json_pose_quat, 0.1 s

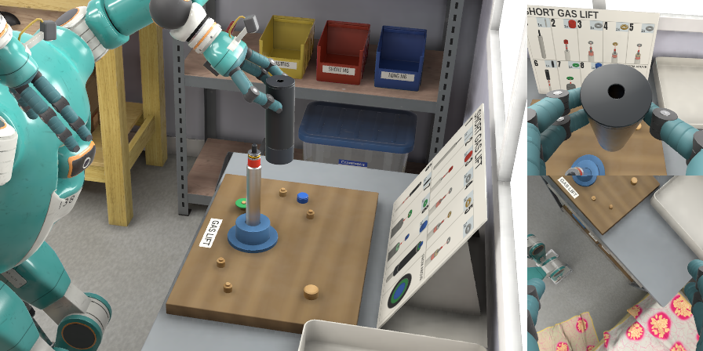R 272 -343 440, 37 24 -90, 75 -65 13, 126, tips 0 -75 146, 12 74 147, -12 74 147. L 551 -49 371, 80 -3 -61, -3 -100 1, 42, tips 0 30 145, 12 -29 146, -12 -30 146. Base. Camera 760 -1385 1040, -14 84 -52, 98 18 2
{"right": {"position": [0.272, -0.343, 0.440], "rotation": [0.029, -0.880, -0.418, -0.222], "gripper": 0.126, "thumb": [0.000, -0.075, 0.146], "index": [0.012, 0.074, 0.147], "middle": [-0.012, 0.074, 0.147]}, "left": {"position": [0.551, -0.049, 0.371], "rotation": [0.011, 0.896, -0.011, 0.444], "gripper": 0.042, "thumb": [0.000, 0.030, 0.145], "index": [0.012, -0.029, 0.146], "middle": [-0.012, -0.030, 0.146]}, "base": [0.000, 0.000, 0.000]}

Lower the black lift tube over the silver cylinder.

{"left": {"position": [0.528, -0.022, 0.374], "rotation": [0.005, 0.896, 0.000, 0.444], "gripper": 0.027, "thumb": [0.000, 0.005, 0.136], "index": [0.012, -0.009, 0.140], "middle": [-0.012, -0.008, 0.140]}}
